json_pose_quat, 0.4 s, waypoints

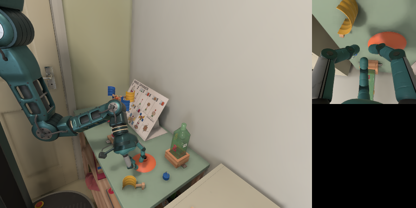R 447 -158 86, 41 -11 -90, 38 93 6, 22, tips 0 -19 153, 17 10 153, -17 10 152. Base. Camera 306 -601 587, 37 82 -43, 93 -36 11
{"arm": {"position": [0.447, -0.158, 0.086], "rotation": [0.218, 0.193, 0.956, -0.014], "gripper": 0.022, "thumb": [0.000, -0.019, 0.153], "index": [0.017, 0.010, 0.153], "middle": [-0.017, 0.010, 0.152]}, "base": [0.000, 0.000, 0.000]}

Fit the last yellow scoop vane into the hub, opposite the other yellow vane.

{"arm": {"position": [0.441, -0.173, 0.091], "rotation": [0.138, -0.031, 0.986, -0.092], "thumb": [0.000, -0.019, 0.152], "middle": [-0.017, 0.009, 0.152]}}
